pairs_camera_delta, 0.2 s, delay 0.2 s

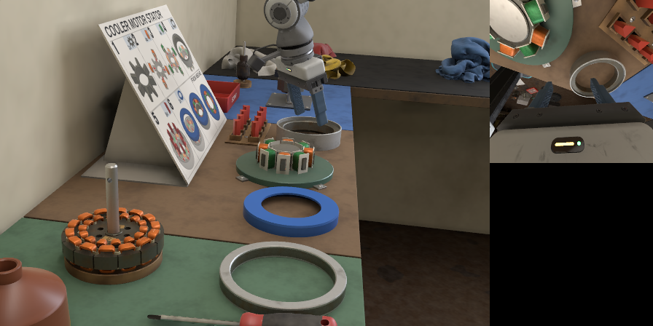R 133 -101 1159, 25 85 47, -45 -33 83, 74. Camera 382, 5 -94 -34

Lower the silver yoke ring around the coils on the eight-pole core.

position x=+9 y=-17 z=+67 rotation rx=+6.8 ry=+13.6 rz=-13.0
